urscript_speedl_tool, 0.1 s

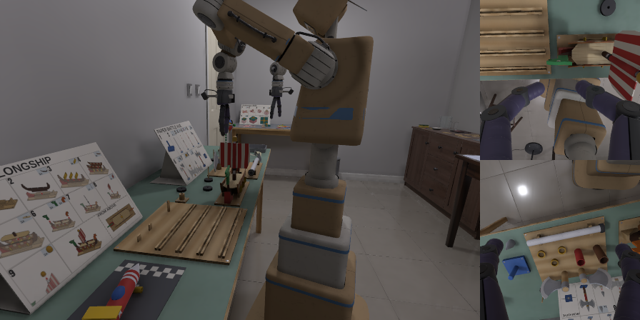R 195 109 1407, 0 100 0, -42 0 -91, 126, tips 0 -74 146, 0 74 147. L -55 134 952, 0 100 1, 15 -1 99, 35, tips 0 26 146, 0 -26 146. Base. Camera 423, 0 25 97, 100 -2 0

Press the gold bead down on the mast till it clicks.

speedl(in_tool([0.002, 0.004, -0.002, 0.00, 0.00, 0.00]), a=5) # right
rq_move(0) # right
set_thumb([0.000, 0.000, 0.000]) # right
set_index([0.000, 0.000, 0.000]) # right
speedl(in_tool([0.008, -0.077, 0.008, -0.01, -0.05, 0.00]), a=5) # left
rq_move(184) # left
set_thumb([0.000, 0.000, 0.000]) # left
set_index([0.000, 0.000, 0.000]) # left
set_base([0.000, 0.000, 0.00])
